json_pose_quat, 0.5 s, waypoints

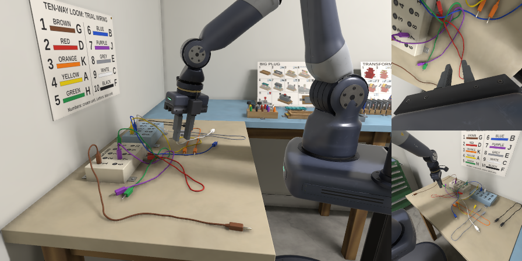R 455 181 119, 17 3 -98, -53 -84 -12, 26. Base. Camera 193 771 349, 33 -89 -32, -94 -35 -1
{"arm": {"position": [0.455, 0.181, 0.119], "rotation": [0.039, -0.955, 0.283, -0.079], "gripper": 0.026}, "base": [0.000, 0.000, 0.000]}

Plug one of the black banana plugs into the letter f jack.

{"arm": {"position": [0.446, 0.191, 0.042], "rotation": [0.027, -0.929, 0.359, 0.081]}}
